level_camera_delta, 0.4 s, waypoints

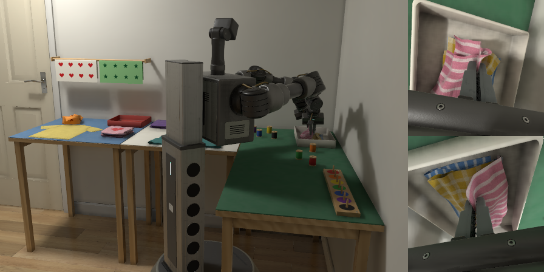R 601 502 2052, 14 89 43, -98 6 19, 4. L 630 502 2226, 42 87 26, 90 -36 -23, 2. Base. Camera 1332, 0 25 97, 100 -1 0

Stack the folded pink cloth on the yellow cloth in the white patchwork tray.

R521517496501500498502 L521517496502501495498 B500500500
